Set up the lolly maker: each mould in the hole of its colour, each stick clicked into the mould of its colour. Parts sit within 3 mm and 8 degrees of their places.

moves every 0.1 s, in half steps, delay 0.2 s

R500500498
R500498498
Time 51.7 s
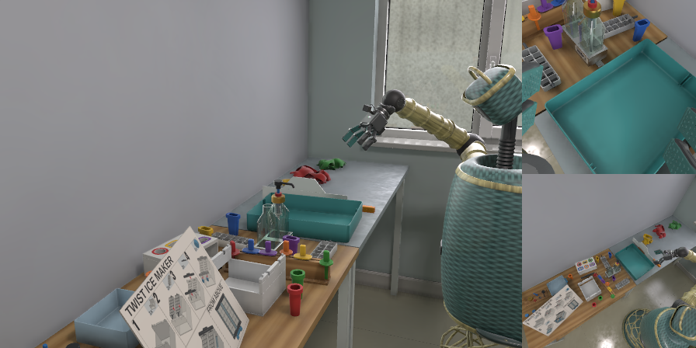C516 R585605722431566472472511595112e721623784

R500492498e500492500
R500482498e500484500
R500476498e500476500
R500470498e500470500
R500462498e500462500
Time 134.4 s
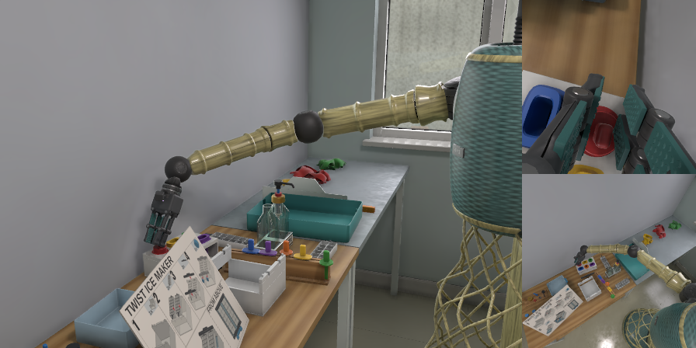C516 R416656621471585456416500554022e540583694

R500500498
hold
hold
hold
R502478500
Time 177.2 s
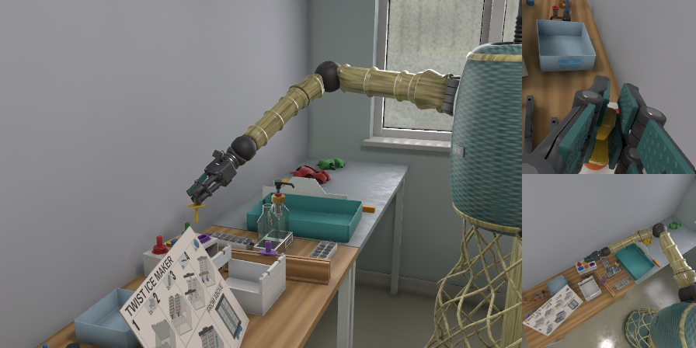C516 R444625633439550439429500571011e559534731

R446540516507482495500e445484406
R447546514507480495500e450510413
R455542507505484495500e459520426
R468530504504490498500
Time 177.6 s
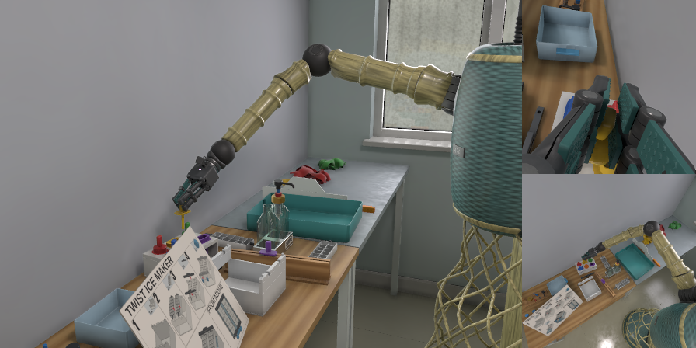C516 R432633636450554433420500559011e547528710

R484514500502494500500
R498506500
hold
hold
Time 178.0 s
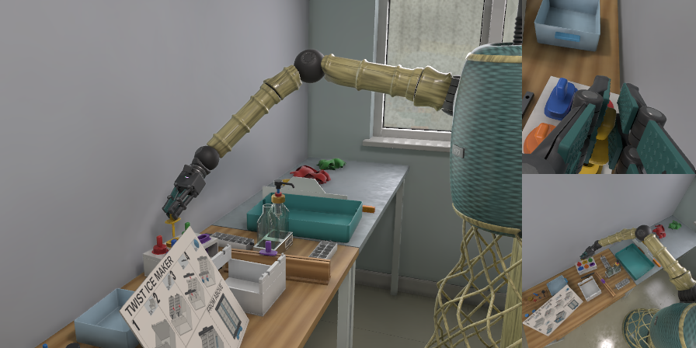C516 R426639637457557430415500553011e543532703

hold
hold
R502498502
R502496504
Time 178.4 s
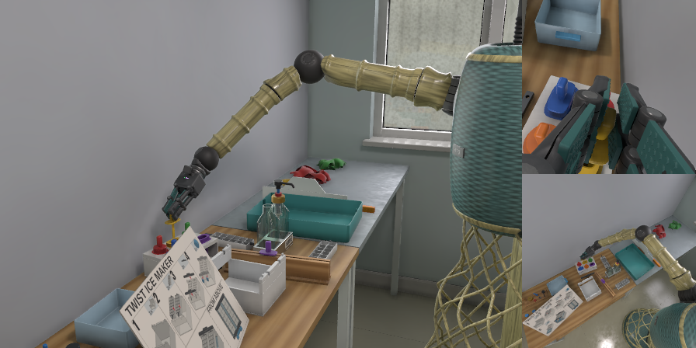C516 R426639637456557430415500553011e543532703

hold
hold
hold
R500518500
R500538500
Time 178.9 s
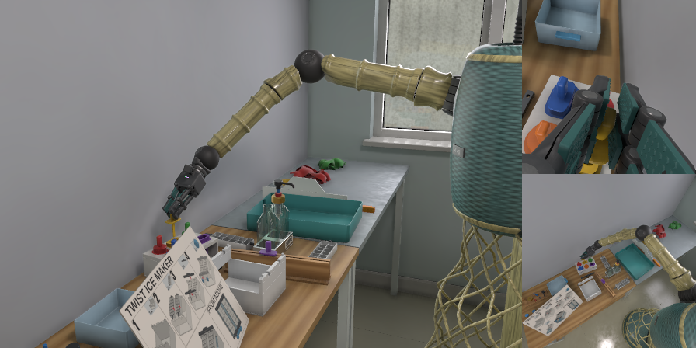C516 R427638638456557430415500553011e543531704

R500552500
R500554500
R500544500
R502532500
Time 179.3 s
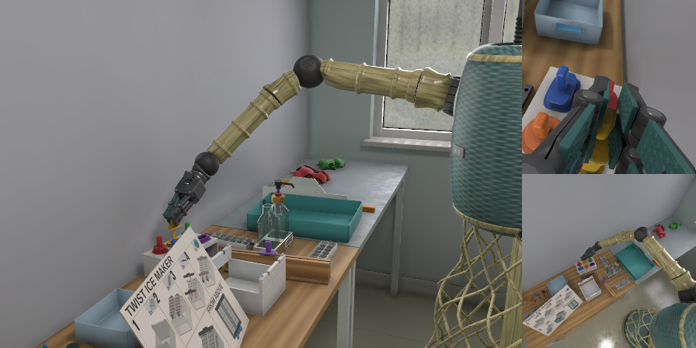C516 R426647638457557430415500553011e541539703

R502526500
R502524498
R500522498
R500522496
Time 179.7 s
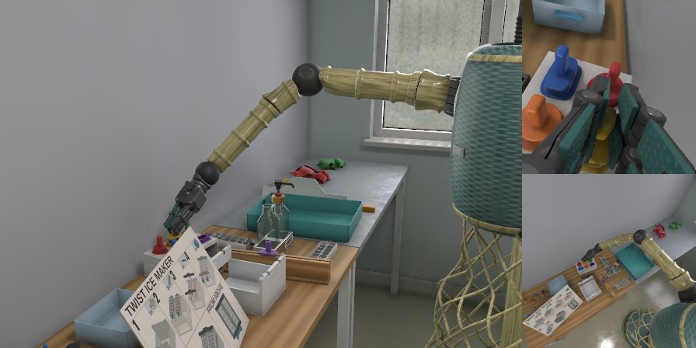C516 R426653638456557430415500553011e541544702

R499520494
R500526496
hold
hold
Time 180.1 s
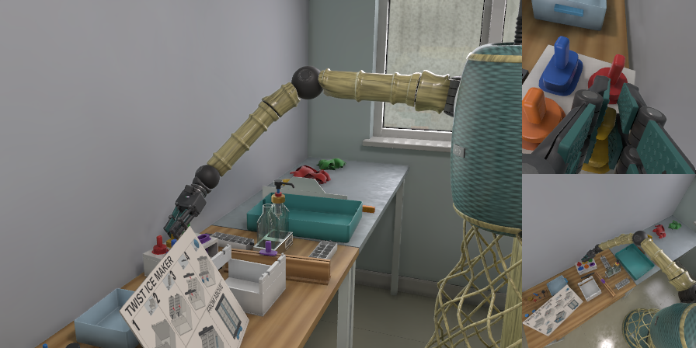C516 R426656638456557430415500553011e540546701

R500510498
R502500500500500500511
R502498500
hold
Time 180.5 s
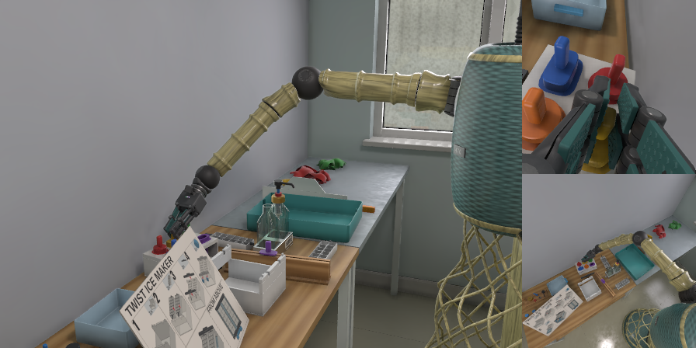C516 R426656638456557430415500553011e540545702

R500494500
R500496502
hold
hold
